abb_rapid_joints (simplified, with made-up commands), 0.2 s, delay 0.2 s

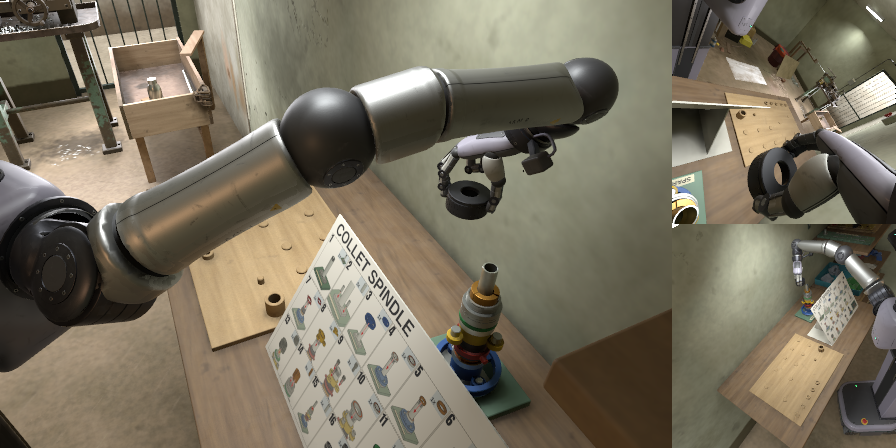R joints 139 41 -11 44 12 -102 -116, 462 -428 339, 0 1 -100, 13 99 0, 53, tips 12 5 105, 20 71 105, 6 71 105, -8 36 47. Torso joints 846. Base. Camera -101 -566 730, 66 42 -62, 53 -85 -1
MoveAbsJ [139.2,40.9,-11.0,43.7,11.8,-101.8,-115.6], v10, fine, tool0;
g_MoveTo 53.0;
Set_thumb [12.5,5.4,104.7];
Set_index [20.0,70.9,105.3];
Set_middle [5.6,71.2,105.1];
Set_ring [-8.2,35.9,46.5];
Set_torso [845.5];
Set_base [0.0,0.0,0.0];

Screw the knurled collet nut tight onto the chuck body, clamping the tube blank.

MoveAbsJ [134.8,48.7,-12.5,37.8,8.4,-104.4,-123.8], v200, fine, tool0;
g_MoveTo 38.3;
Set_thumb [13.7,19.2,103.8];
Set_index [19.8,64.3,104.6];
Set_middle [5.5,63.6,103.4];
Set_base [0.1,0.2,0.0];
